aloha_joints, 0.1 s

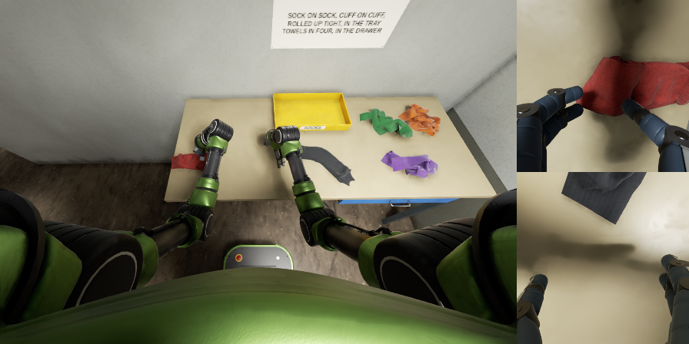R joints -14 14 86 13 -62 161, 604 -73 877, 0 0 -100, -86 -51 0, 126, tips 0 -75 145, 12 74 147, -12 74 147. L joints -9 16 85 -49 -97 -97, 575 244 893, 2 14 -99, 15 98 14, 45, tips 0 31 146, 12 -31 146, -12 -30 147. Torso joints 688. Base. Head 0 63. Camera 98 0 1674, 45 0 -89, 0 -100 0
[-0.160, 0.277, 1.481, -0.847, -1.699, -1.700, 0.35, 0.000, 0.031, 0.146, 0.012, -0.031, 0.146, -0.012, -0.030, 0.147, -0.238, 0.252, 1.503, 0.219, -1.085, 2.805, 1.00, 0.000, -0.075, 0.145, 0.012, 0.074, 0.147, -0.012, 0.074, 0.147, 0.688, 0.000, 0.000, 0.000, 0.000, 1.100]

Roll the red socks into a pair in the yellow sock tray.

[-0.186, 0.220, 1.534, -0.862, -1.580, -1.797, 0.35, 0.000, 0.031, 0.145, 0.012, -0.031, 0.146, -0.012, -0.030, 0.147, -0.238, 0.252, 1.503, 0.219, -1.085, 2.805, 1.00, 0.000, -0.075, 0.146, 0.012, 0.074, 0.147, -0.012, 0.074, 0.146, 0.688, 0.000, 0.000, 0.000, 0.001, 1.099]
